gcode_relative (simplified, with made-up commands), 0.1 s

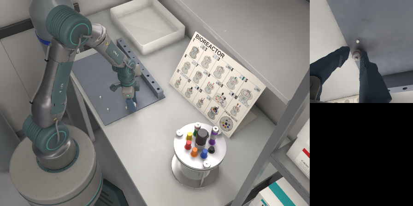R 442 -79 36, 5 -9 -99, 86 50 0, 32. Base. Camera -248 -668 1223, 50 34 -80, 56 -83 0

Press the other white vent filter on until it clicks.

G4 P0
